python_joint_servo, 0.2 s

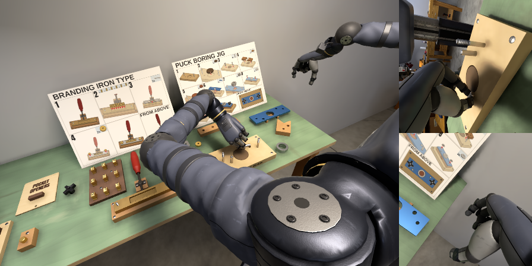R joints 105 79 -107 107 74 -55 31, 536 -400 1033, 0 0 -100, 100 5 0, 47, tips 15 5 124, 15 89 126, 6 44 74, -10 40 66, -22 39 60. L joints 71 17 -85 70 123 -96 -153, 443 -6 918, -17 -56 -81, 97 -25 -3, 0, tips 14 -38 124, 16 -56 126, 6 -44 67, -10 -40 59, -21 -40 54. Torso joints 725. Base. Camera 45 340 1454, 68 -30 -67, -48 -88 -9
right.servo_j([1.839, 1.381, -1.867, 1.871, 1.292, -0.952, 0.545])
right.gripper.move(0.047)
right.move_thumb(0.015, 0.005, 0.124)
right.move_index(0.015, 0.089, 0.126)
right.move_middle(0.006, 0.044, 0.074)
right.move_ring(-0.010, 0.040, 0.066)
right.move_little(-0.022, 0.039, 0.060)
left.servo_j([1.245, 0.292, -1.489, 1.219, 2.144, -1.684, -2.669])
left.gripper.move(0.000)
left.move_thumb(0.014, -0.038, 0.124)
left.move_index(0.016, -0.056, 0.126)
left.move_middle(0.006, -0.044, 0.067)
left.move_ring(-0.010, -0.040, 0.059)
left.move_little(-0.021, -0.040, 0.054)
torso.move(0.725)
base.move(0.000, 0.000, 0.000)

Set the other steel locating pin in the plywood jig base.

right.servo_j([1.839, 1.381, -1.867, 1.870, 1.293, -0.952, 0.545])
right.gripper.move(0.046)
right.move_thumb(0.014, 0.005, 0.125)
right.move_little(-0.022, 0.039, 0.059)
left.servo_j([1.219, 0.362, -1.462, 1.308, 2.144, -1.570, -2.551])
left.move_thumb(0.016, -0.048, 0.122)
left.move_index(0.018, -0.045, 0.122)
left.move_middle(0.006, -0.044, 0.064)
left.move_ring(-0.010, -0.041, 0.058)
left.move_little(-0.021, -0.041, 0.053)
